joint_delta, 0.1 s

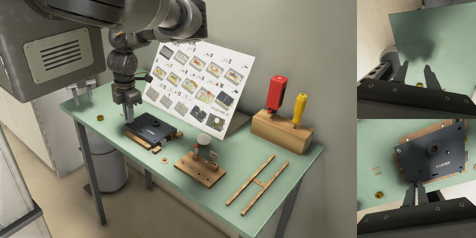R joints 67 -12 -112 86 -72 -21 14, 340 60 67, 0 0 -100, -8 -100 0, 8. L joints 66 48 -119 117 -52 -35 42, 316 314 45, 0 0 -100, 94 -34 0, 41. Torso joints 914. Base. Camera -173 -649 659, 60 56 -57, 68 -74 0

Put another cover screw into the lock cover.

R492483496467509502485492 B500500500
